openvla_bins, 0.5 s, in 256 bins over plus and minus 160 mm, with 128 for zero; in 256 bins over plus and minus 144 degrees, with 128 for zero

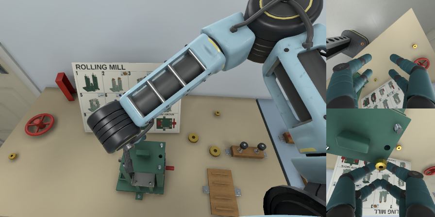R -108 80 485, -12 22 97, -96 20 -17, 16, tips 19 -15 129, 19 17 130, -19 4 126, -19 -5 126. L -460 154 328, 0 63 78, -72 -54 43, 35, tips 18 26 131, 19 -25 131, -19 -26 131, -19 26 131. Base. Camera 1484, 0 -62 -78

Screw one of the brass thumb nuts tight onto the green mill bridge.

137 129 127 127 155 162 2 128 128 128 128 128 128 128 128 128 128 128 128 128 128 128 128 128 128 81 128 128 128 128 128 128 128 128 128 128 128 128 128 128 128
